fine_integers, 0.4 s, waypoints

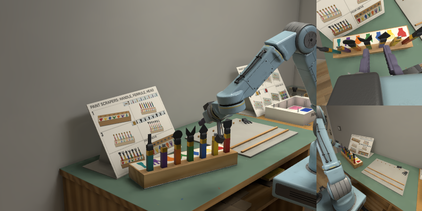R 373 400 1072, 77 -25 -59, -27 -96 6, 30. Base. Camera -519 1579 1526, 66 -70 -26, -73 -69 0
37324,40015,107196,26327,-3180,13259,3018,0,0,0

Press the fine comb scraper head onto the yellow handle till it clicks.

43594,27702,111342,25099,1463,9980,3019,1,16,0
